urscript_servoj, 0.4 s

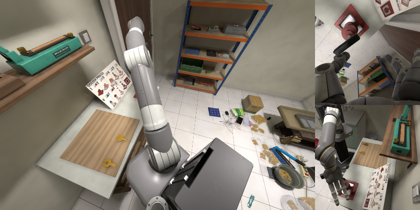R joints 22 45 -20 50 -13 87 -46, 695 -410 1137, 16 -17 -97, 94 -27 20, 104, tips 0 -64 176, 30 125 157, 0 63 178, -30 124 157. Torso joints 764. Base. Camera -7 103 1627, 44 -43 -79, -71 -71 0
servoj([0.3901, 0.7931, -0.3565, 0.8813, -0.2246, 1.5116, -0.8042])
rq_move(82)
set_thumb([0.000, -0.064, 0.176])
set_index([0.030, 0.125, 0.157])
set_middle([0.000, 0.063, 0.178])
set_ring([-0.030, 0.124, 0.157])
set_torso([0.764])
set_base([0.000, 0.000, 0.0000])

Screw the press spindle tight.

servoj([0.3927, 0.8053, -0.3535, 0.8703, -0.3263, 1.7301, -0.9524])
rq_move(80)
set_thumb([0.000, -0.066, 0.176])
set_middle([0.000, 0.064, 0.179])
set_ring([-0.030, 0.124, 0.158])
set_base([0.000, 0.000, -0.0001])
